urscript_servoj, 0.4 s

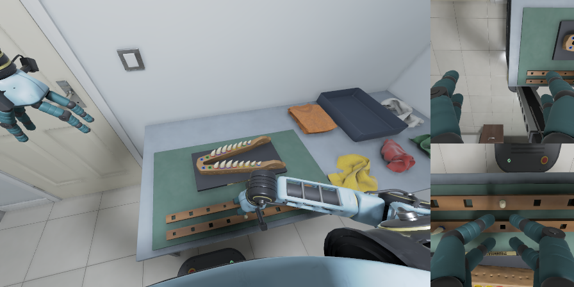R joints 13 53 -57 135 -146 90 157, 281 -168 100, 7 0 -100, 0 100 0, 18, tips 19 -17 131, 19 17 131, -19 18 131, -19 -18 131. L joints 107 60 -86 97 -79 107 -51, 469 301 429, 0 0 -100, 0 -100 0, 112, tips 19 66 131, 19 -66 131, -19 -66 131, -19 66 131. Torso joints 779. Base. Head -12 52. Camera 127 -15 712, 60 -13 -79, -21 -98 0
servoj([0.2252, 0.9301, -0.9870, 2.3507, -2.5450, 1.5755, 2.7320]) # right
rq_move(213) # right
set_thumb([0.019, -0.017, 0.131]) # right
set_index([0.019, 0.017, 0.131]) # right
set_middle([-0.019, 0.018, 0.131]) # right
set_ring([-0.019, -0.018, 0.131]) # right
servoj([1.8618, 1.0464, -1.4977, 1.6875, -1.3820, 1.8753, -0.8956]) # left
rq_move(0) # left
set_thumb([0.019, 0.066, 0.131]) # left
set_index([0.019, -0.066, 0.131]) # left
set_middle([-0.019, -0.066, 0.131]) # left
set_ring([-0.019, 0.066, 0.131]) # left
set_torso([0.779])
set_base([0.000, 0.000, 0.0000])
set_head([-0.2097, 0.9075])

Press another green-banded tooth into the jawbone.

servoj([0.1970, 0.9008, -1.0310, 2.2619, -2.6089, 1.4990, 2.6987]) # right
rq_move(221) # right
set_thumb([0.019, -0.015, 0.130]) # right
set_index([0.019, 0.014, 0.130]) # right
set_middle([-0.019, 0.014, 0.130]) # right
set_ring([-0.019, -0.014, 0.130]) # right
servoj([1.8621, 1.0470, -1.4975, 1.6883, -1.3820, 1.8753, -0.8953]) # left
set_base([0.000, 0.000, -0.0001])
